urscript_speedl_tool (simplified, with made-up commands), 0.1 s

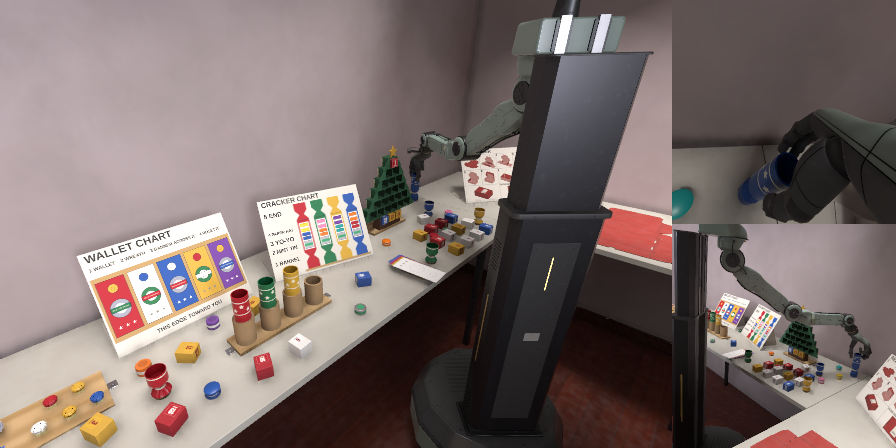R 433 586 1886, 0 100 0, -6 0 100, 62, tips 20 16 148, 31 97 150, 8 97 149, -14 48 80. Base. Camera 727, -1 42 91, 100 2 0

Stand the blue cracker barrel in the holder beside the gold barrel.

speedl(in_tool([0.000, 0.000, 0.000, 0.00, 0.00, 0.00]), a=5)
rq_move(135)
set_thumb([0.000, 0.030, 0.000])
set_index([0.000, -0.030, 0.000])
set_middle([0.000, -0.033, 0.000])
set_ring([0.000, 0.000, 0.000])
set_base([0.000, 0.000, 0.00])
